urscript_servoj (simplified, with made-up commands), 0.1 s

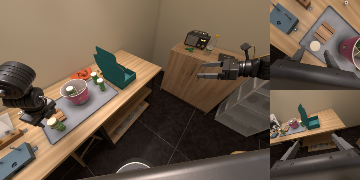R joints -6 79 27 121 -51 19 -94, 480 -392 311, 59 67 -44, 72 -69 -8, 110. L joints 121 43 -134 138 -76 -8 66, 400 387 153, 12 30 -95, 93 -38 0, 64. Torso joints 725. Base. Camera 128 -10 618, 65 -8 -75, -13 -99 0
right: servoj([-0.1050, 1.3740, 0.4648, 2.1046, -0.8873, 0.3356, -1.6492])
right: rq_move(0)
left: servoj([2.1121, 0.7481, -2.3353, 2.4076, -1.3318, -0.1419, 1.1438])
left: rq_move(107)
set_torso([0.725])
set_base([0.000, 0.000, 0.0000])

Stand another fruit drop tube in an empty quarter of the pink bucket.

right: servoj([-0.1029, 1.3781, 0.4586, 2.1045, -0.8821, 0.3348, -1.6472])
left: servoj([2.0817, 0.7552, -2.3412, 2.3860, -1.3258, -0.1701, 1.1238])
set_base([0.000, 0.000, -0.0002])
